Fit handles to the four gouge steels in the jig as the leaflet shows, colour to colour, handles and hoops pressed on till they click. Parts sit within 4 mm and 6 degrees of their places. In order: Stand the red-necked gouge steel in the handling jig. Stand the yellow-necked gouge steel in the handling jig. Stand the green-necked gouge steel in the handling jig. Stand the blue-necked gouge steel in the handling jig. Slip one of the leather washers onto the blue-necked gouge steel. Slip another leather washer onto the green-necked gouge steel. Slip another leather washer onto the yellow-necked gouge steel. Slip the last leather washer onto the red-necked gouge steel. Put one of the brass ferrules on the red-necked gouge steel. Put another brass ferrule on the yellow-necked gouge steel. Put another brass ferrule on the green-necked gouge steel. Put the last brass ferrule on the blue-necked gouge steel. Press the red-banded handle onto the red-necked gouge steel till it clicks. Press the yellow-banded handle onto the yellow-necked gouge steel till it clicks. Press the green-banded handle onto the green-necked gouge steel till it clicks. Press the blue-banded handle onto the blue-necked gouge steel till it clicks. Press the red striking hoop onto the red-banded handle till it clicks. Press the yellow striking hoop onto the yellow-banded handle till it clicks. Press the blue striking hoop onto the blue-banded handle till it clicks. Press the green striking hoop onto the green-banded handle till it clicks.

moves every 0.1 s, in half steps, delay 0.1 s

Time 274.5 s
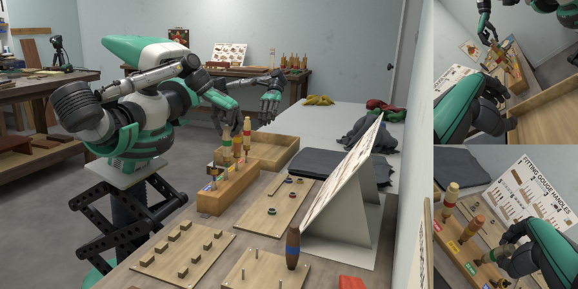C518 R503578513503600498599496488018t515532623i523564625m505565625r490543556l478542551e415547458 L541594600487594469535534587034t515478625i521429625m504429626r488428622l473426609e496575685

R498518499t500499500i500501500m500501500
Rt500499500i499502500m500502500
Rt500499500i499502500m500502500
R500496500t500498500i500502500m500502500
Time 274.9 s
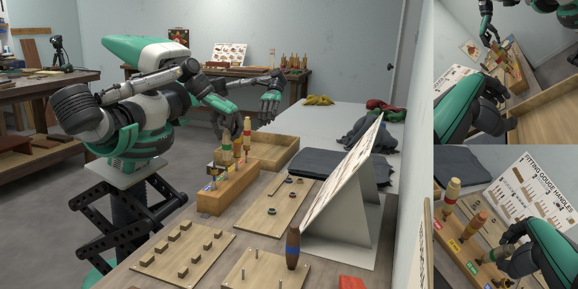C518 R502580513503600498599496488023t515529624i523566625m505568625r490543556l478542551e415548458 L541594600487594469535534587034t515478625i521429625m504429626r488428622l473426609e496575685

R500472500t500491500i500508500m500508500r500499502l500499501
R501448498t500489500i500510500m501509500r500500504l501498505
R505442489t500492500i500506500m501505500r500499504l500499504
R509452474r500497504l500499503
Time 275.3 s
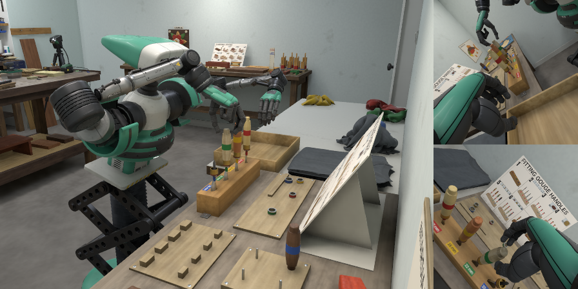C518 R503572512503600498599496488042t515519624i523575625m506576625r490543560l479540555e415546459 L541594600487594469535534587034t515478625i521429625m504429626r488428622l473426609e496575685

R523474438r500497504l500500502e489506495
R534496406r500499505e485520489
R539512386l500500502e485532485
R540522382502500501500r500500502e495532487
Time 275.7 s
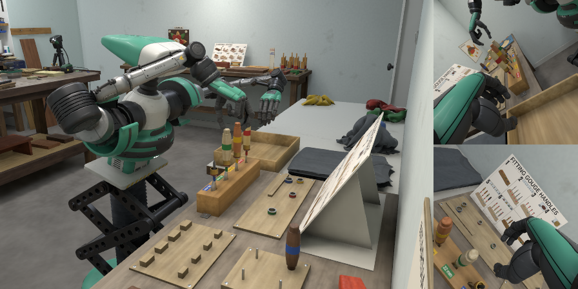C518 R509570494503600498599497488042t515518624i523575625m506575625r490540565l478540557e413550457 L541594600487594469535534587034t515478625i521429625m504429626r488428622l473426609e496575685

R542524383r500500501l500500502e500528489
R541526385e501522492
R539530384l501500501
R542532383500502500500
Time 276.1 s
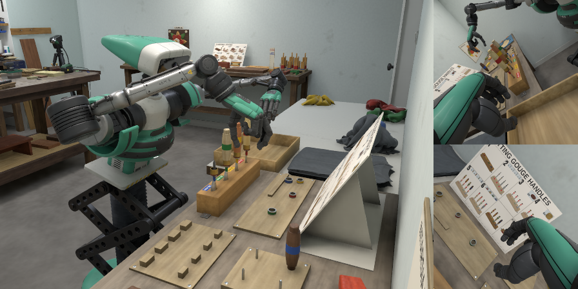C518 R518575469503600499599497489042t515518624i523575625m506575625r490540566l478540559e414555455 L541594600487594469535534587034t515478625i521429625m504429626r488428622l473426609e496575685

R542534383l501499501
R541534385
R540536387498500499500
R540538389
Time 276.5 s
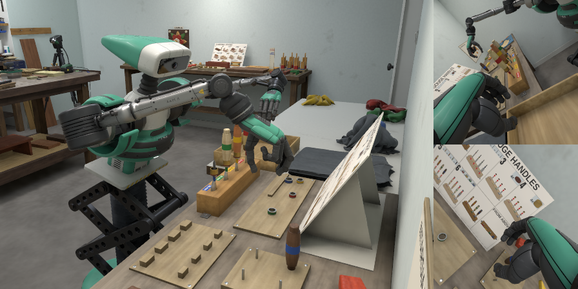C518 R527583444502600500599498488042t515518624i523575625m506575625r490540566l479539560e422559455 L541594600487594469535534587034t515478625i521429625m504429626r488428622l473426609e496575685

R541538391500500500500e563510515
R540540398e576508522
R532538420
R521534446
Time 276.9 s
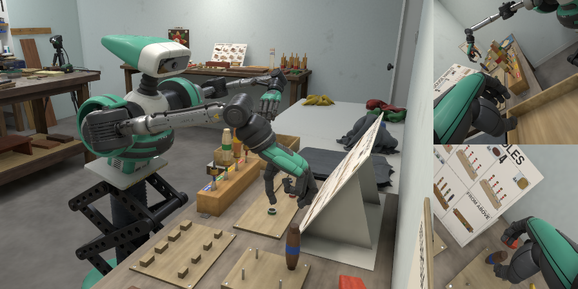C518 R534591423501600501599499488042t515518624i523575625m506575625r490540566l479539560e436561459 L541594600487594469535533587034t515478625i521429625m504429626r488428622l473426609e496576685

R511518474
R503504493
hold
hold
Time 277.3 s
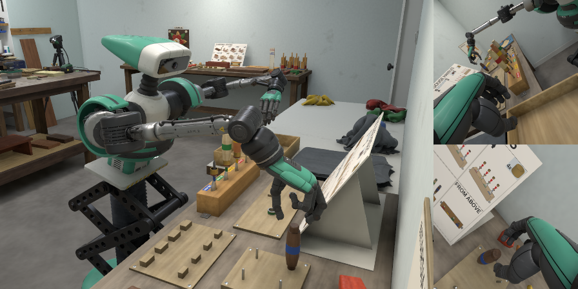C518 R536594420501600500599499488042t515518624i523575625m506575625r490540566l479539560e439563460 L541594600487594469535534587034t515478625i521429625m504429626r488428622l473426609e496575685

R502518501
R502538501
R500546500
R498540499
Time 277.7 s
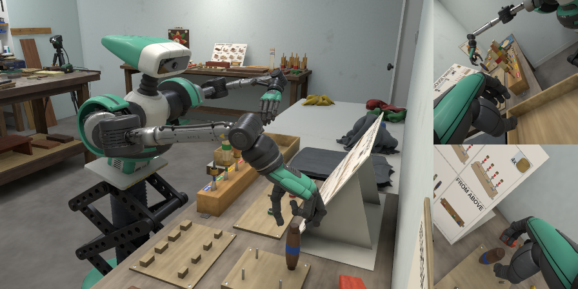C518 R536600420501600500599499488042t515518624i523575625m506575625r490540566l479539560e438565459 L541594600487594469535534587034t515478625i521429625m504429626r488428622l473426609e496576685

R498534499
R499524502
R499514502
R500504500
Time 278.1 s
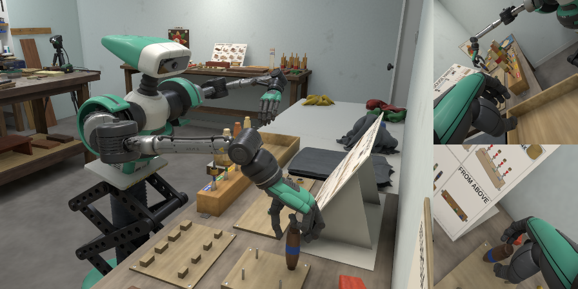C518 R536606420501600500599498488042t515518624i523575625m506575625r490540566l479539560e437568458 L541594600487594469535534587034t515478625i521429625m504429626r488428622l473426609e496576685

hold
hold
Rt500502500i500498500m500497500
Rt500508500i500492500m500491500
Rt500511500i500489500m500489500
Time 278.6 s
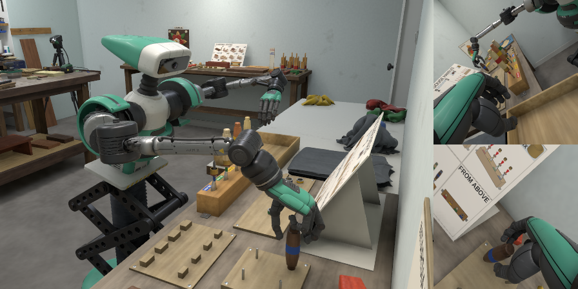C518 R536606419502600500599498488032t515523624i523570625m506569625r490540566l479539560e437568458 L541594600487594469535534587034t515478625i521429625m504429626r488428622l473426609e496576685

Rt501503500i500499500m500499500
Rt502514496i499494498m500493497r500500498l500501498
Rt503528490i498487496m499487494r500500497l500500497
R500494500t504536485i498480494m499481492
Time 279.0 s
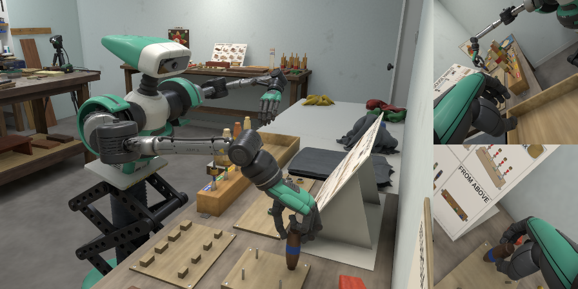C518 R536606419501600500599499488022t516529623i523567625m506565624r490540564l479539558e437568458 L541594600487594469535534587034t515478625i521429625m504429626r488428622l473426609e496576685

R499472502t503533486m499483493r500500497l501500497
R498446504t504533485m499482492r500500497
R493428512r500500497l501501498
R484422528t504530487i498483494m500484493r500500497l500500498e481460498
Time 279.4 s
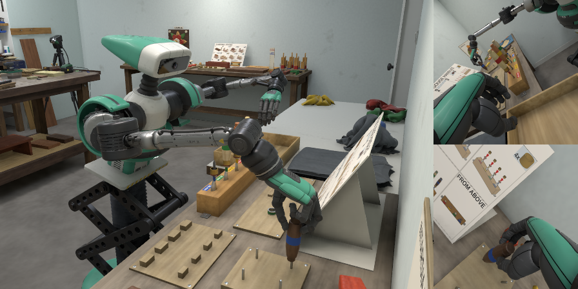C518 R535596421502600500599498488020t515531623i524566625m505564624r491540561l479540555e437564459 L541594600487594469535534587034t515478625i521429625m504429626r488428622l473426609e496576685

R467428556499500502500t503527489i498484494m501486494l500500498
R453436582t503525491i498485495m501487495r500501497l500500498
R444448598t503523492i497486496m500488496l500501498
R442454603t502522492i497487496m500489495
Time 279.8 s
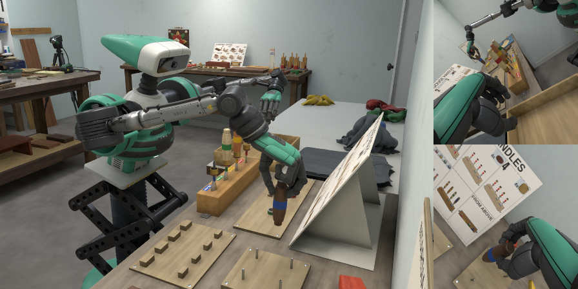C518 R527582436501600499599499488020t515530624i525566625m506564625r491541558l479540552e423558456 L541594600487594469535534587034t515478625i521429625m504429626r488428622l473426609e496575685

R441458605t502521493i497488497m500490496r499501499l500501499
R439460606t502519494i498489497l500501499e441490496
R439464606m500491497r499501499e450488500
R440468607t502518494i498490497m500492497r500502499e458490501
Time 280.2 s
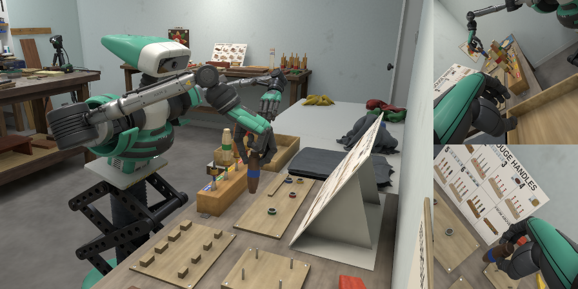C518 R514574458502600499599498488021t515529624i524566625m506564625r490541557l478541551e410557454 L541594600487594469535534587034t515478625i521429625m504429626r488428622l473426609e496576685

R440468607
R440470609
R440476607t503520493i498489496m500491496
R443482602t503521493i498488496m500490496
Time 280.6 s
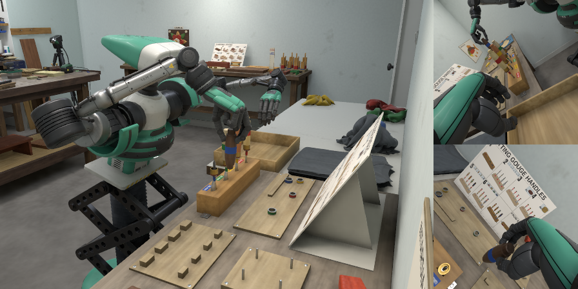C518 R500568484502600499599498488021t515529624i523566625m506564625r490543556l478541551e404555455 L541594600487594469535534587034t515478625i521429625m504429626r488428622l473426609e496575685

R454494580
R469504556t503523492i498487496m500489496
R483506530
hold
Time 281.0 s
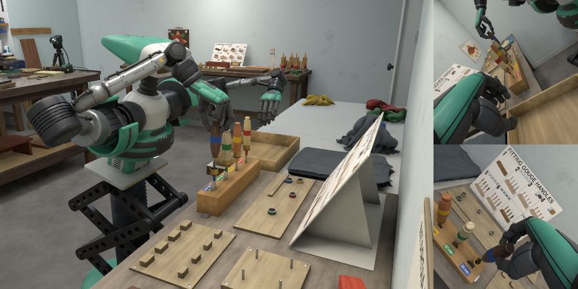C518 R494569494501600499599499488021t516529624i523566625m506564625r490543556l478541551e402554455 L541594600487594469535534587034t515478625i521429625m504429626r488428622l473426609e496575685

Rt502523492
hold
hold
R497506501499500497500
